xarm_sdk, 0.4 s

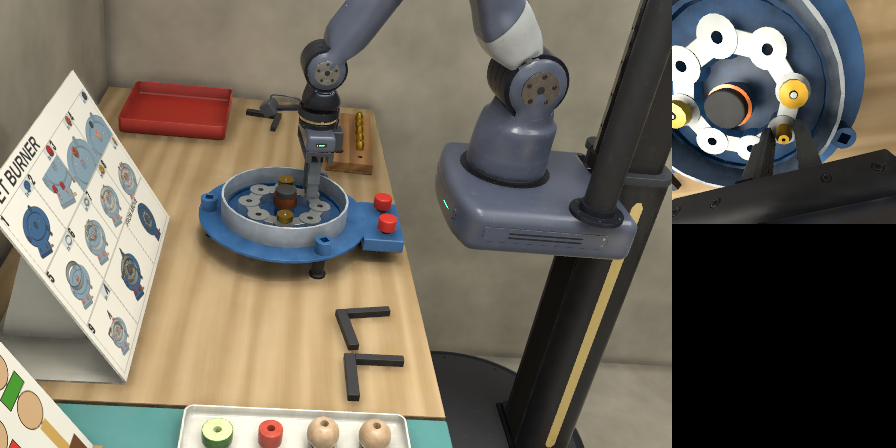R 414 46 85, 0 0 -100, 13 -99 0, 24. Base. Camera 486 1201 701, -9 -86 -51, -99 4 11
arm.set_servo_cartesian([414.0, 46.2, 85.2, -179.9, -0.2, 7.2])
arm.set_gripper_position(187)
base.move(0.0, 0.0, 0.0)

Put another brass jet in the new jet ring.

arm.set_servo_cartesian([413.9, 46.1, 91.3, -179.9, 0.0, 7.2])
arm.set_gripper_position(233)
base.move(0.1, 0.0, 0.0)
